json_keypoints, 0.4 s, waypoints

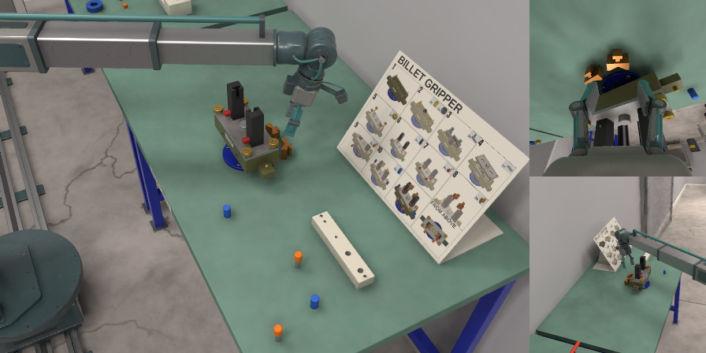R 816 -418 111, -22 14 -97, -52 -85 0, 57. Base. Camera 273 -1321 1027, 32 61 -73, 89 -46 0
{"arm": {"points": [842.7, -434.0, 227.3, 836.3, -384.8, 111.4, 795.9, -450.7, 111.5]}, "base": [0.0, 0.0, 0.000]}

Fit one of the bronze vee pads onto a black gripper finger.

{"arm": {"points": [835.9, -430.6, 151.2, 829.9, -381.6, 35.2, 789.4, -447.4, 35.3]}, "base": [0.0, 0.1, 0.000]}
